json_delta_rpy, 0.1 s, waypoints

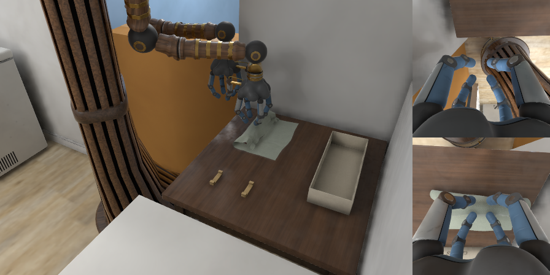R 470 -245 885, 1 0 -100, 100 1 1, 42, tips 0 -31 179, 31 0 178, 0 30 178, -29 -1 178. L 423 -36 902, 0 0 -100, -6 -100 0, 44, tips 0 32 179, 32 0 179, 0 -32 179, -33 0 179. Base. Camera -15 -1296 1611, 21 79 -58, 96 -28 -4

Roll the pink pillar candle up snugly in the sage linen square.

{"right": {"position": {"x": -22.1, "y": 22.5, "z": -6.2}, "rotation": {"roll": 0.1, "pitch": 0.7, "yaw": -0.1}, "grip": 0.22, "thumb": {"thumb_x": 0.0, "thumb_y": 0.8, "thumb_z": 0.2}, "index": {"index_x": -0.8, "index_y": 0.0, "index_z": 0.1}, "middle": {"middle_x": -0.4, "middle_y": 0.6, "middle_z": 0.4}, "ring": {"ring_x": -2.6, "ring_y": 0.9, "ring_z": 1.9}}, "left": {"position": {"x": 0.8, "y": -0.7, "z": 0.2}, "rotation": {"roll": 0.0, "pitch": -0.1, "yaw": 0.4}, "thumb": {"thumb_x": 0.0, "thumb_y": 0.1, "thumb_z": 0.0}, "index": {"index_x": 0.1, "index_y": 0.0, "index_z": 0.0}, "middle": {"middle_x": 0.0, "middle_y": 0.1, "middle_z": 0.0}, "ring": {"ring_x": -0.8, "ring_y": -0.2, "ring_z": 0.6}}, "base": {"forward": -0.1, "left": 0.0, "turn_left": 0.0}}
